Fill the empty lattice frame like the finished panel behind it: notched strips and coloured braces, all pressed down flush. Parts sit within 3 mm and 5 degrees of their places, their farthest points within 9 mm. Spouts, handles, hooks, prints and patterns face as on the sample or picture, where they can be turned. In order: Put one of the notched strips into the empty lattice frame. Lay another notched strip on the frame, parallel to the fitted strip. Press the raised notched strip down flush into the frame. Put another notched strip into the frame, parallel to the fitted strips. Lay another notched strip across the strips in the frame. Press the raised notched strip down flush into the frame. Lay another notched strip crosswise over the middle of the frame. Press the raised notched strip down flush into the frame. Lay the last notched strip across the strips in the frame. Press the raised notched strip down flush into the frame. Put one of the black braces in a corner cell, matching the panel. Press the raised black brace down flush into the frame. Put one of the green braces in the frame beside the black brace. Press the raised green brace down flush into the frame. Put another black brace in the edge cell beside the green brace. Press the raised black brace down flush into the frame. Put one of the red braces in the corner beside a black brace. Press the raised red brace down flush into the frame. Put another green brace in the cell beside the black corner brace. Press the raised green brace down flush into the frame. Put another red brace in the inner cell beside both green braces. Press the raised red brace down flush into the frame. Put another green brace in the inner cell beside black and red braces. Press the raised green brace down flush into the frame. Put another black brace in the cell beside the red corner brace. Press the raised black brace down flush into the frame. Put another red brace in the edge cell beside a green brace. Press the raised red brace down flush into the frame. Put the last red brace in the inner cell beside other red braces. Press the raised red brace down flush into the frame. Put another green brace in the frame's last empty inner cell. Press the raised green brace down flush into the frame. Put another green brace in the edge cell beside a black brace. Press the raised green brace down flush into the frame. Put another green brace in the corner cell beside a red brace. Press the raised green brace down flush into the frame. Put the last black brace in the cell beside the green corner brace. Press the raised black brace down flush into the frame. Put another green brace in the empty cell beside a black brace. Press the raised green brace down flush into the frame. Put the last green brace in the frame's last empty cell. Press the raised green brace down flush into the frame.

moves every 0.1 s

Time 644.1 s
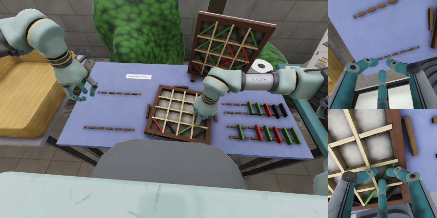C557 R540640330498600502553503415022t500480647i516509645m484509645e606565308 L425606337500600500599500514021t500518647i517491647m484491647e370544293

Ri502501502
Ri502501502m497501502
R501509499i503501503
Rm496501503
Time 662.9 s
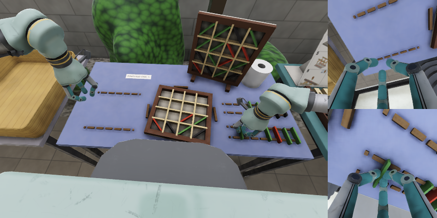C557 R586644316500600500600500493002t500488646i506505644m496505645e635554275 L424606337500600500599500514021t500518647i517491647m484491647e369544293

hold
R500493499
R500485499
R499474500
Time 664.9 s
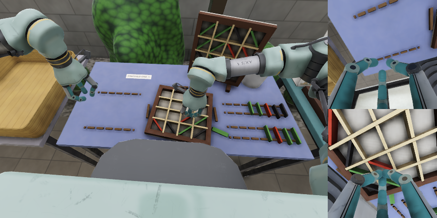C557 R528633331499600499592502539000t500492647i507503647m494503648e594552316 L425606337500600500599500514021t500518647i517491647m484491647e370544293

hold
hold
hold
R505499497500497500500
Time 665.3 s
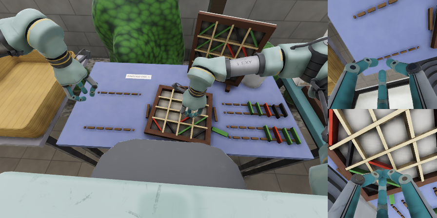C557 R528633331498600499592502539000t500492647i507503647m494504648e594552316 L425606337500600500599500514021t500518647i517491647m484491647e370544293

R512498494500494500500t500500499i498499498m501499498
R525498489500488500500t500489500i509505500m491505499
R537498485501482500500t500482500i517510500m482510500
R546499482501477499500t500481500i518510500m482510500
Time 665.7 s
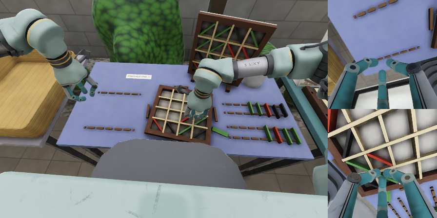C557 R534633328498600499587502549014t500483647i513507647m488507646e599550313 L425606337500600500599500514021t500518647i517491647m484491647e370544293

R551500480501474499500i512508500
R552503479500473499500
R553508479500473499500
R551512480500474500500
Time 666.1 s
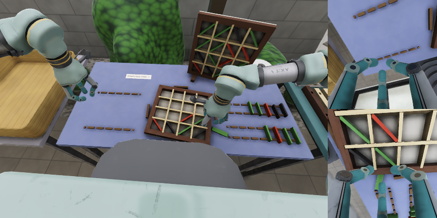C557 R550634322500600500569501572041t500471647i525514647m475514647e612547304 L424606337500600500599500514021t500518647i517491647m484491647e370544293

R548515481500476500500
R538513484500481500500
R527509488501486499500
R514505493
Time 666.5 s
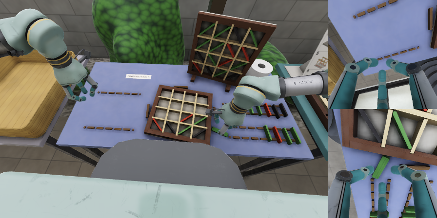C557 R563638317500600500550501587042t500471647i525515647m475514647e622547295 L424606337500600500599500514021t500518647i517491647m484491647e369544293

hold
R502500499500499500500
hold
hold
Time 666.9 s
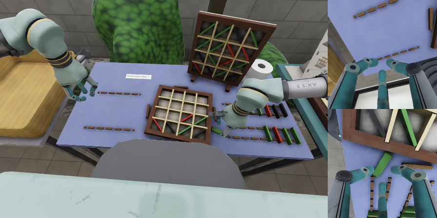C557 R565639317500600500547500588042t500471647i525515647m475514647e623547294 L424606337500600500599500514021t500518647i517491647m484491647e370544293

hold
R501504498
R501509498
R501514498
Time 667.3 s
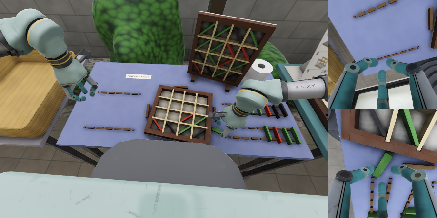C557 R565641316500600500547500588042t500471647i525515647m475514647e623548294 L424606337500600500599500514021t500518647i517491647m484491647e370544293

R500515499
R500513499
R500511499
R500507499
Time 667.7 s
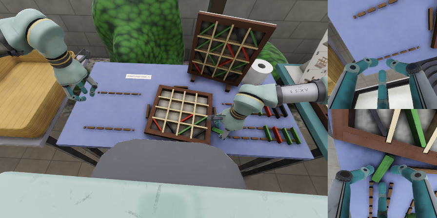C557 R565646316500600500547500588042t500471647i525515647m475514647e622551294 L424606337500600500599500514021t500518647i517491647m484491647e369544293

R500504499
hold
R500501499
Rt500504500i497498500m504498500
Rt500512500i490494500m510494500
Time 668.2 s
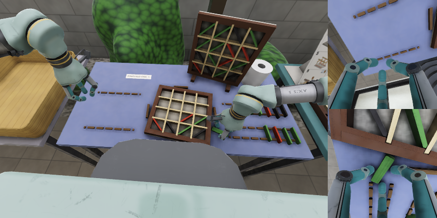C557 R565646317500600500547500588039t500473647i524514647m476514647e622552295 L424606337500600500599500514021t500518647i517491647m484491647e370544293

Rt500512500
Rt500512500i490494500m511494500
Rt500504498i495497497m506497497
Rt500514492i484489489m517490489
